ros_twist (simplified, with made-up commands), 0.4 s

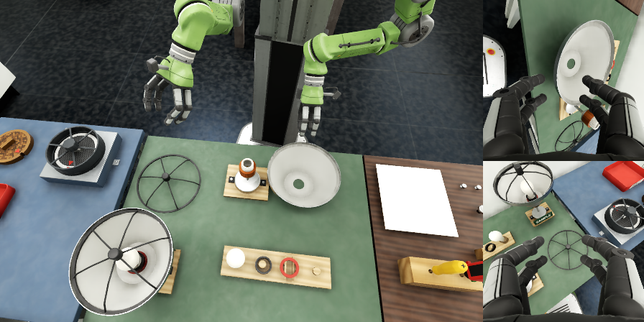R 478 -245 341, 62 -25 -74, -38 -93 0, 57, tips 18 -37 146, 18 36 147, -18 36 147, -18 -36 147. L 277 145 152, 56 12 -82, 80 16 57, 57, tips 18 36 146, 18 -37 146, -18 -36 146, -18 36 146. Base. Camera 845 98 890, -46 -16 -88, -29 96 -2

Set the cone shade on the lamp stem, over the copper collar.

right_twist: {linear: {x: 0.000, y: 0.000, z: 0.000}, angular: {x: 0.00, y: 0.00, z: 0.00}}
right_gripper: {position: 0.058}
right_thumb: {thumb_x: 0.000, thumb_y: 0.000, thumb_z: 0.000}
right_index: {index_x: 0.000, index_y: 0.000, index_z: 0.000}
right_middle: {middle_x: 0.000, middle_y: 0.000, middle_z: 0.000}
right_ring: {ring_x: 0.000, ring_y: 0.000, ring_z: 0.000}
left_twist: {linear: {x: 0.008, y: -0.002, z: -0.038}, angular: {x: 0.00, y: 0.00, z: 0.00}}
left_gripper: {position: 0.047}
left_thumb: {thumb_x: 0.000, thumb_y: -0.018, thumb_z: 0.000}
left_index: {index_x: 0.000, index_y: 0.020, index_z: 0.000}
left_middle: {middle_x: 0.000, middle_y: 0.018, middle_z: 0.000}
left_ring: {ring_x: 0.000, ring_y: -0.021, ring_z: 0.000}
cmd_vel: {linear: {x: 0.000, y: 0.000}, angular: {z: 0.000}}
